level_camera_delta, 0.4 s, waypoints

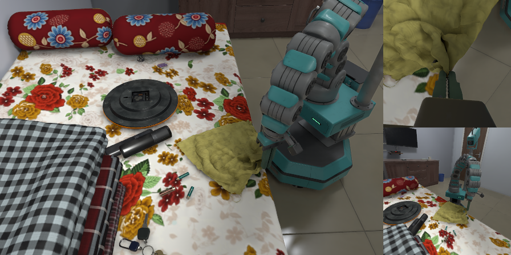R 221 721 570, 0 100 1, 92 -1 38, 3. Camera 771, -1 70 71, 100 1 0

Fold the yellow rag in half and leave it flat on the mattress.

R497489503513486512499
